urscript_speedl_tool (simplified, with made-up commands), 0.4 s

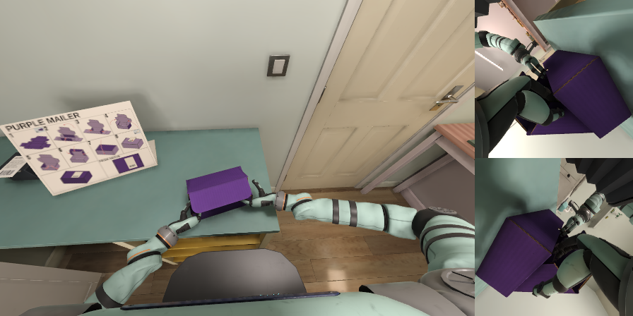R 34 528 290, -55 14 82, -83 0 -56, 64, tips 12 1 105, 18 78 105, 4 77 105. L -153 528 234, -5 13 99, -100 0 -5, 0, tips 12 -32 104, 17 -42 104, 4 -41 104. Base. Head -3 49. Camera 622, 0 77 63, 100 0 0

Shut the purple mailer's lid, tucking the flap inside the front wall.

right: speedl(in_tool([0.001, -0.031, -0.086, 0.00, 0.00, 0.00]), a=5)
right: rq_move(49)
right: set_thumb([0.000, 0.000, 0.000])
right: set_index([0.000, 0.000, 0.000])
right: set_middle([0.000, 0.000, 0.000])
left: speedl(in_tool([0.000, 0.000, -0.001, 0.00, 0.00, 0.00]), a=5)
left: rq_move(255)
left: set_thumb([0.000, 0.000, 0.000])
left: set_index([0.000, 0.000, 0.000])
left: set_middle([0.000, 0.000, 0.000])
set_base([0.000, 0.000, 0.000])
set_head([0.00, 0.00])
